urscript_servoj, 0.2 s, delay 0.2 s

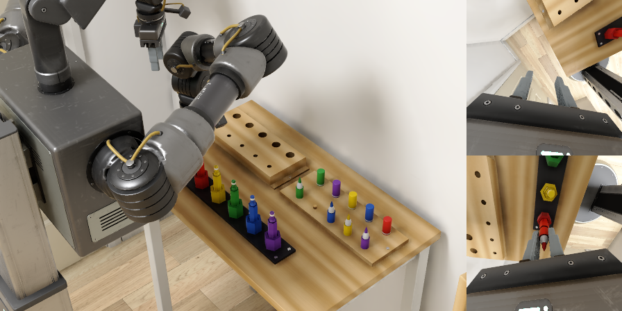R joints 105 -15 -112 99 -62 10 -89, 394 79 117, 0 0 -100, -92 -39 0, 18. L joints 124 48 -120 121 -75 17 117, 450 336 231, 1 0 -100, -68 -73 0, 45. Torso joints 716. Base. Camera -373 -1194 1316, 44 64 -64, 80 -59 -5
servoj([1.8331, -0.2594, -1.9573, 1.7329, -1.0817, 0.1782, -1.5508]) # right
rq_move(213) # right
servoj([2.1581, 0.8388, -2.0890, 2.1157, -1.3133, 0.2882, 2.0363]) # left
rq_move(151) # left
set_torso([0.716])
set_base([0.000, 0.000, 0.0000])

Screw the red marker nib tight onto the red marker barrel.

servoj([1.7648, -0.2394, -1.8835, 1.7162, -1.1885, 0.1333, -0.5992]) # right
rq_move(228) # right
servoj([2.1600, 0.8385, -2.0888, 2.1129, -1.3147, 0.2914, 2.0337]) # left
set_torso([0.715])
set_base([0.000, 0.000, 0.0002])
